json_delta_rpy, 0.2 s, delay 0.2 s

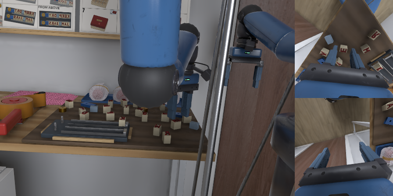R 571 -93 137, 0 0 -100, 0 100 0, 94. L 411 127 61, 1 0 -100, -57 82 -1, 41. Base. Camera -300 190 288, 97 4 -25, 6 -100 6

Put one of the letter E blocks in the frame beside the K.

{"left": {"position": {"x": 0.8, "y": 0.1, "z": -6.0}, "rotation": {"roll": -0.1, "pitch": 0.0, "yaw": 0.2}, "grip": 0.13}}
